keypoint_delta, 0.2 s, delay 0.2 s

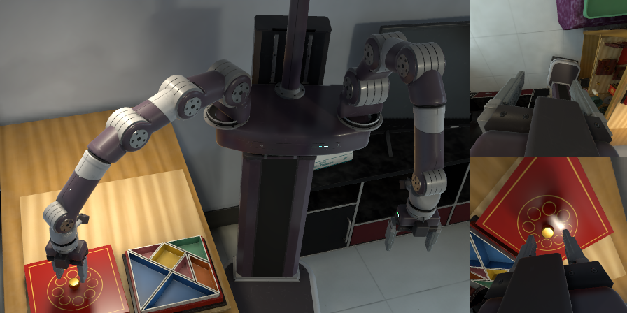R -388 1377 1073, 0 100 0, -98 0 17, 55. L 490 1224 1075, 0 100 0, -100 0 -2, 94. Base. Camera 1485, 2 66 75, 100 -4 0

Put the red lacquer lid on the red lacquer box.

R501500498 L500500500500500500500500500 B500500500
